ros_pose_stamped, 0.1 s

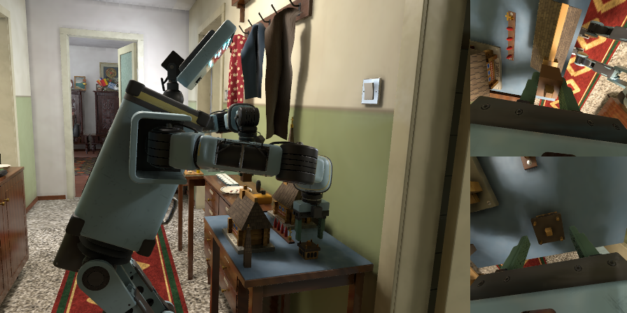R 536 -163 74, 0 0 -100, 100 1 0, 72. L 375 49 254, 0 0 -100, -100 -1 0, 33. Base. Camera -41 -1168 517, 29 94 -16, 96 -29 3
right_pose: {position: {x: 0.5362, y: -0.1627, z: 0.0741}, orientation: {x: -0.704, y: -0.710, z: -0.001, w: 0.000}}
right_gripper: {position: 0.0721}
left_pose: {position: {x: 0.3749, y: 0.0493, z: 0.2544}, orientation: {x: 0.710, y: -0.704, z: 0.000, w: 0.000}}
left_gripper: {position: 0.0331}
base: {forward: 0.0000, left: 0.0000, turn_left: 0.000}

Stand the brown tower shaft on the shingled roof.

right_pose: {position: {x: 0.5363, y: -0.1629, z: 0.0735}, orientation: {x: -0.704, y: -0.710, z: -0.001, w: -0.001}}
left_pose: {position: {x: 0.3744, y: 0.0500, z: 0.2455}, orientation: {x: 0.710, y: -0.704, z: -0.002, w: 0.002}}
left_gripper: {position: 0.0000}
